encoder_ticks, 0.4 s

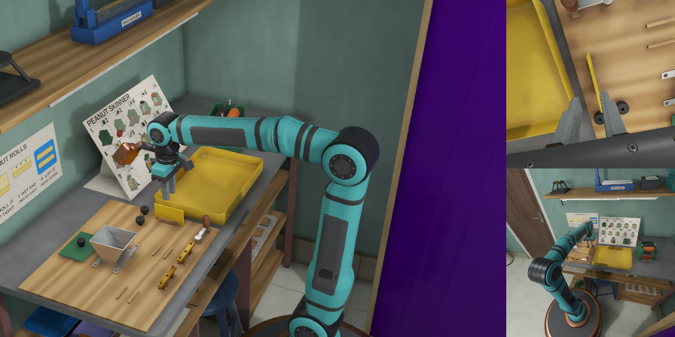R joints -66 -8 110 0 77 -4, 269 465 118, 1 1 -100, -94 34 -1, 26. Base. Camera -1182 162 1146, 84 3 -54, 5 -100 2
1298,1954,3305,2044,2923,2003,26,0,0,2048

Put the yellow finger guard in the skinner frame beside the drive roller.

1289,1961,3328,2048,2903,2002,26,0,0,2048
